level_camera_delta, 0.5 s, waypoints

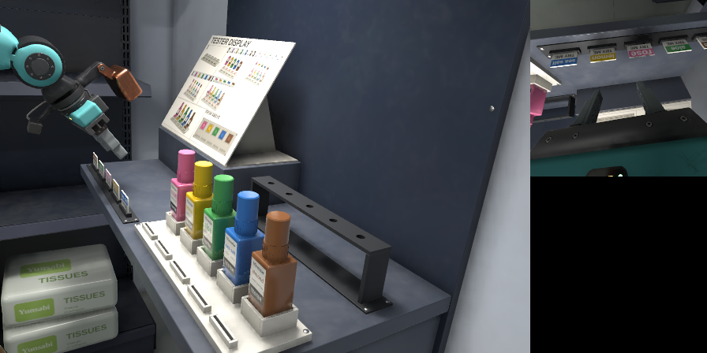R -307 250 888, 47 79 39, -65 1 76, 61. Camera 1165, 3 31 95, 100 -9 0

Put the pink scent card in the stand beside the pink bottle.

R470542548505518494500
